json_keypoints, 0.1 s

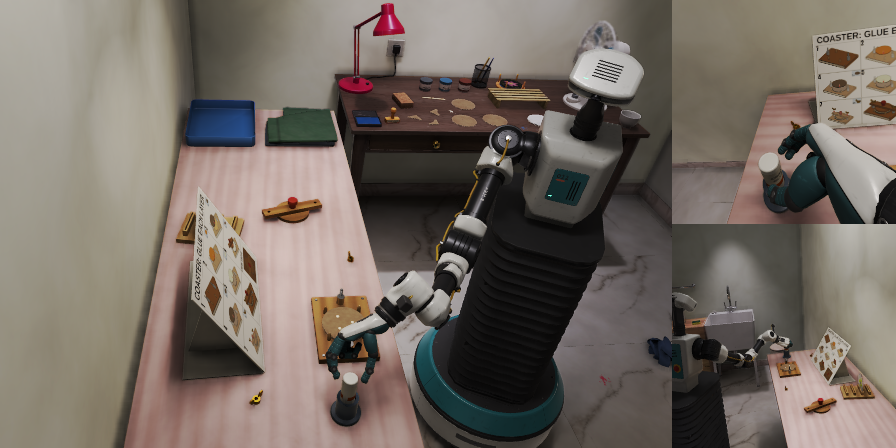R 759 -388 111, 66 13 -74, 19 -98 0, 45, tips 15 17 125, 24 77 126, 7 77 126, -10 40 66, -21 39 59. Base. Camera 1498 -254 1079, -77 -21 -61, -32 94 8
{"arm": {"points": [679.7, -403.2, 200.2, 752.9, -356.2, 111.5, 765.0, -419.7, 111.3], "thumb": [14.8, 16.8, 124.6], "index": [23.5, 76.5, 125.6], "middle": [6.7, 76.6, 125.5], "ring": [-10.2, 40.2, 65.7], "little": [-21.2, 39.4, 59.3]}, "base": [0.0, 0.0, 0.000]}

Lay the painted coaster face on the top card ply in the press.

{"arm": {"points": [645.2, -423.2, 220.9, 721.2, -386.0, 133.6, 729.5, -424.9, 133.2], "thumb": [14.8, 29.7, 124.6], "index": [23.6, 63.3, 125.6], "middle": [6.7, 63.3, 125.6], "ring": [-10.3, 40.1, 65.6], "little": [-21.3, 39.4, 59.3]}, "base": [0.0, -0.1, 0.000]}
